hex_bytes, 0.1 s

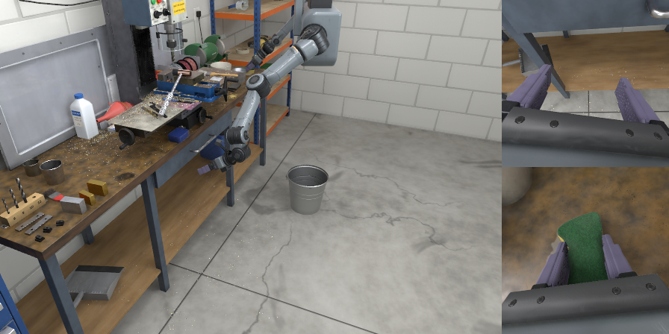R -28 813 2703, -71 70 -3, -4 0 100, 48. L -206 931 1524, -78 56 29, 48 22 85, 94. Base. Camera 1639, 0 52 86, 100 0 0

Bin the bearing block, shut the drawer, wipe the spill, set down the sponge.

78D81B78A80080080080C800800800800800800014800800800
